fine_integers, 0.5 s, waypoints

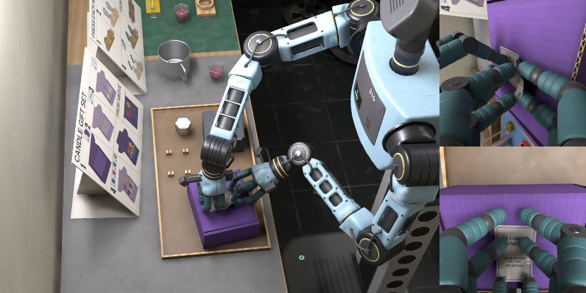R 508 34 95, 7 1 -100, 13 -99 0, 12, tips 19 -14 131, 19 14 131, -19 14 131, -19 -14 131. L 440 23 102, 83 10 -55, -54 -6 -84, 1, tips 19 13 130, 19 -4 126, -19 -3 126, -19 13 131. Base. Camera 658 1068 1663, -10 -61 -79, -99 13 2
50812,3414,9463,-31242,-2025,-1091,1181,1861,-1398,13104,1857,1403,13083,-1857,1383,13077,-1857,-1401,13086,44037,2306,10204,-16949,15105,-8155,69,1865,1260,12993,1857,-429,12638,-1857,-335,12649,-1857,1316,13059,0,0,0

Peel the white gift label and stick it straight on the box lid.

50976,3326,8891,-31210,-2000,-1339,1190,1861,-1378,13067,1857,1358,13092,-1857,2060,13369,-1857,-1832,13213,39276,1616,10897,-16939,15126,-8183,1318,1861,1380,13089,1857,-1424,13027,-1857,-1241,13026,-1857,1439,13035,-3,6,0
